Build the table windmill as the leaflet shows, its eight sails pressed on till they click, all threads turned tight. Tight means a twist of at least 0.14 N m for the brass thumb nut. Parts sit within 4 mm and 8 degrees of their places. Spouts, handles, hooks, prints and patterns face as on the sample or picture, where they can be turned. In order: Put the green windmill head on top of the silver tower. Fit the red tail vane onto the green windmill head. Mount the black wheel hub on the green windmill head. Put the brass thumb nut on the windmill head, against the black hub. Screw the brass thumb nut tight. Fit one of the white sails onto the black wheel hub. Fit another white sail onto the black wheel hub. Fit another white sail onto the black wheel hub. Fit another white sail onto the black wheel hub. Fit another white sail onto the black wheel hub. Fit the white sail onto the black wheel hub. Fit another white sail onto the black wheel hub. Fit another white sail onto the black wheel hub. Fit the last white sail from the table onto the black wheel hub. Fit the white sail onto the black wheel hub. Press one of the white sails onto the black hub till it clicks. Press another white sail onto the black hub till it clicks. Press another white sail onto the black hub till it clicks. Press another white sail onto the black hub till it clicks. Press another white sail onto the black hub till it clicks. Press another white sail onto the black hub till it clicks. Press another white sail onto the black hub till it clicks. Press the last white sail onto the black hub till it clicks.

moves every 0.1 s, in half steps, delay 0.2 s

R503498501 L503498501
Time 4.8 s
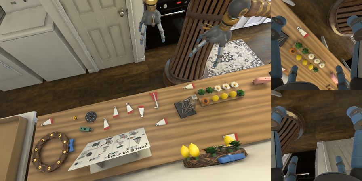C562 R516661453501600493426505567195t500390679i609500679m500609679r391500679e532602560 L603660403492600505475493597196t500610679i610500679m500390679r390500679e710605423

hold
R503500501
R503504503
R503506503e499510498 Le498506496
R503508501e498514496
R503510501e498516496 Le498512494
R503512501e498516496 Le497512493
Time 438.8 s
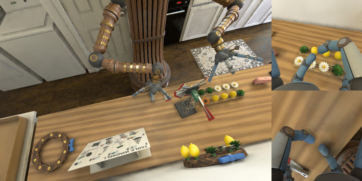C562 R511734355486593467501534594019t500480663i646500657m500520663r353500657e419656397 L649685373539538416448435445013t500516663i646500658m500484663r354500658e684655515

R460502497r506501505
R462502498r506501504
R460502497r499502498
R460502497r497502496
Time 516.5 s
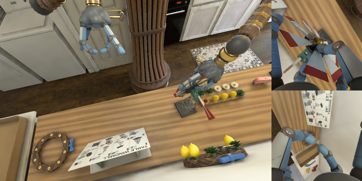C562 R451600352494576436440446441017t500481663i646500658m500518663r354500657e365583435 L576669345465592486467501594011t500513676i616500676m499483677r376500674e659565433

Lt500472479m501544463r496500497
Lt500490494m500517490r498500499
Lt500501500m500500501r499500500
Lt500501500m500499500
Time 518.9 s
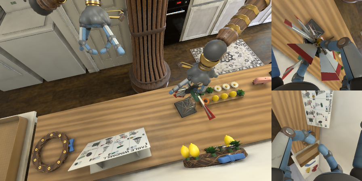C562 R451600352494576436440446441017t500481663i646500658m500518663r354500657e365582435 L572668344504600501467501594035t500527679i646500657m500473678r354500658e631552415

L487504499511500468500e397516464
L489500500508500473500
L494502500506500483500
L501500502503500490500
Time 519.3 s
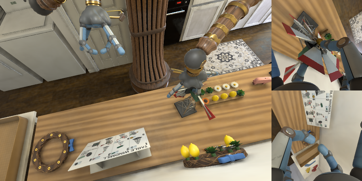C562 R451600352494576436440446441017t500481663i646500658m500518663r354500657e366582435 L569668343529595509467501594035t500527679i646500657m500473678r354500658e611552406

L502500504
hold
hold
L499498503t500498500m500502500
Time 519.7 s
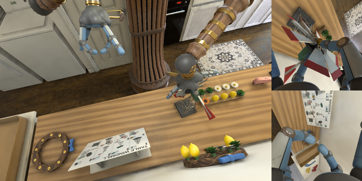C562 R451600352494576436440446441017t500481663i646500658m500518663r354500657e366582435 L568669343537592512467501594035t500527679i646500657m500473678r354500658e604554404

L497498503499502498500t500492500m500507500e492514497
Lt500489500m500511500e492518497
L502498504499500498500t500489500m500511500
L503498503t500490495i498500502m500515492r503500502
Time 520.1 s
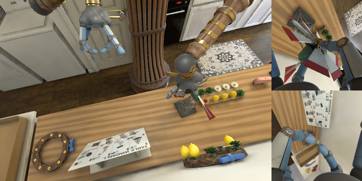C562 R451600352494576436440446441017t500481663i646500658m500518663r354500657e366582435 L568668343538592512467501595030t500525679i646500657m500475679r354500658e603555404

Lt500476483i494500505m500535474r506500505
L504498505499500507500t500464470i492500506m500549454r508500506e519512503
L507496506495500515500t500464471i492500506m500548455r508500506e544514508
L514494507492500523500t500463469i492500506m500551450r508500506e568502518
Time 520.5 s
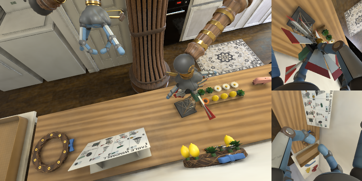C562 R451600352494576436440446441017t500481663i646500658m500518663r354500657e366582435 L568669343538592512467502595014t500516678i644500659m500483678r357500660e603555404

L515492509489500531500t500464469i492500505m500551449r508500505e581496525
L517492510488500535500i492500505r508500505e591500532
L517494510489500537500i492500505m499552448r508500505e593508538
L517494510489500537500i493500504r508500505e590514541
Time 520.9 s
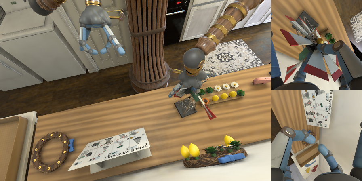C562 R451600352494576436440446441017t500481663i646500658m500518663r354500657e366582435 L570668343524597506467502594011t500514676i634500667m501484677r367500667e618554408

L517496510489498537500i493500504r508500505
L517498510489498537500i493500504r509500504
L517498510488500535500r508500504
L517500510488500535500i495500503r506500503e576546554
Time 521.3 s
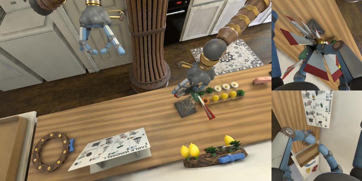C562 R451600352494576436440446441017t500481663i646500658m500518663r354500657e365583435 L572668344497600497466502594011t500514676i625500672m500484677r376500673e639556418

L515500511490500534500i494500503e566554551
L513502510492500527500e549548541
L509500507493500520500
hold
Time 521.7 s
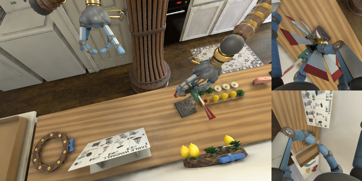C562 R451600352494576436440446441017t500481663i646500658m500518663r354500657e365582435 L575668345473596488466502594011t500514676i618500675m500484677r383500677e656564430

L500498504500500504500
hold
hold
hold
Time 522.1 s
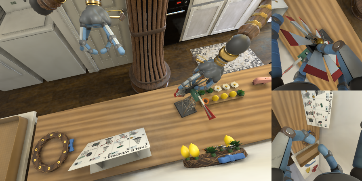C562 R451600352494576436440446441017t500481663i646500658m500518663r354500657e365583435 L575668345464592485466502594011t500514676i616500677m500484677r384500677e661569435

Lt500474481m500541467
Lt500492495m500514492
Lt500501500m500499500r499500500
Lt500501500r499500500
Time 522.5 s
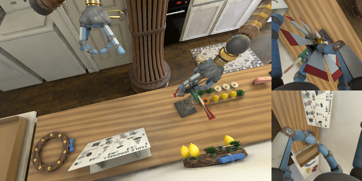C562 R451600352494576436440446441017t500481663i646500658m500518663r354500657e365583435 L575668345464592485466502594012t500514676i616500677m500483677r384500677e661569435

Lt500501499m500499499r501500500
Lt500501499m500499499r501500500
Lt500506500i507500497m500494500r494500497
Lt500509501i516500491m500491501r484500491
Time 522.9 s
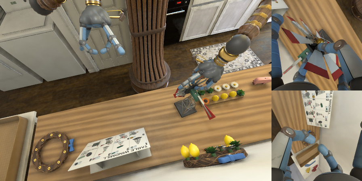C562 R451600352494576436440446441017t500481663i646500658m500518663r354500657e365583435 L575668345464592485466502594017t500518677i616500677m500481677r384500677e661569435

Lt500509502i517500491m500493501r483500490
Lt500505502i516500490m500496501r484500490
Li514500491r487500491
Li512500491r489500492
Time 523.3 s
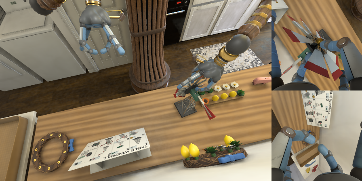C562 R451600352494576436440446441017t500481663i646500658m500518663r354500657e365583435 L575668345464592485466502594034t500527678i631500669m500473678r369500669e661569435

Li508500493r492500493
L499498503502500495500i504500496
L496496502505500485500
L488494498510500477500r498500499
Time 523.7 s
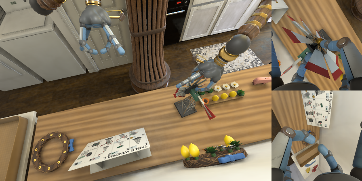C562 R451600352494576436440446441017t500481663i646500658m500518663r354500657e365583435 L575668345465592486466501594036t500528679i644500659m500473678r356500659e661569435

L486496497511500469500i501500499
L485496495512498465500e420458440
L484496498512498465500e411462439
L486496497512500467500e405472441
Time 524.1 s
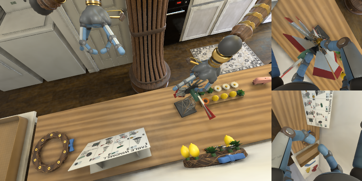C562 R451600352494576436440446441017t500481663i646500658m500518663r354500657e365583435 L573668345482598492466501594036t500528679i645500658m500473678r354500657e651562426

L486498497512500467500
L486498497512500465500
L486500497512500465500
L486502497512500465500
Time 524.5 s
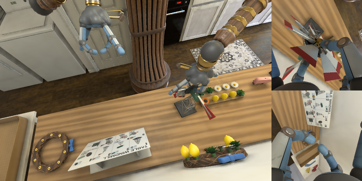C562 R451600352494576436440446441017t500481663i646500658m500518663r354500657e365583435 L571668344507600502465501594036t500528679i646500657m500473678r354500657e633555415

L487502499511500468500
L491502499507500475500
L496502500504500483500e439512482
hold
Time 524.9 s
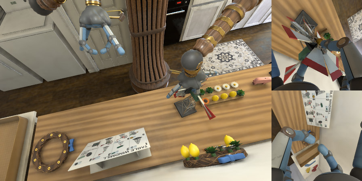C562 R451600352494577436440446441017t500481663i646500658m500518663r354500657e366582435 L568668343531595510466501594036t500528679i646500657m500473678r354500657e613556407

L502498504501500497500
hold
hold
L501498502498500501500t500496500m500502501
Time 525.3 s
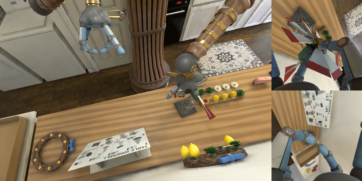C562 R451600352494576436440446441017t500481663i646500658m500518663r354500657e366582435 L568668343536592512465501594036t500528679i646500657m500473678r354500658e606557405

Lt500491500m500508501
L502498504499500503500t500488500m500512500
L503498503t500496500m500505499
Lt500488494i497500503m500519490r503500502
